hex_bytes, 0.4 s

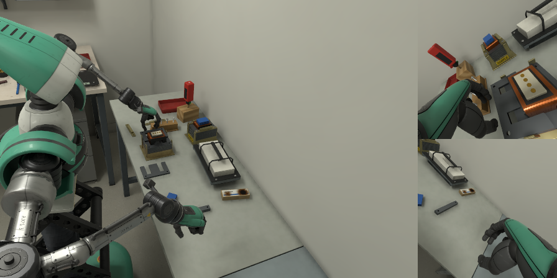R 3 814 618, 0 100 0, 84 0 54, 30, tips 15 25 124, 24 69 126, 6 70 125, -10 40 66, -22 40 59. L -219 928 1328, 1 100 0, -83 1 -56, 41, tips 15 -19 124, 24 -75 125, 6 -75 125, -10 -40 66, -22 -39 59. Base. Camera 1005, 5 59 80, 100 -8 0

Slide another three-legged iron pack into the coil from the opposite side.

800800800800800800B0680080080080080080080080080080080080080080080097483F82880080080092E800800800800800800800800800800800800800800800800800800
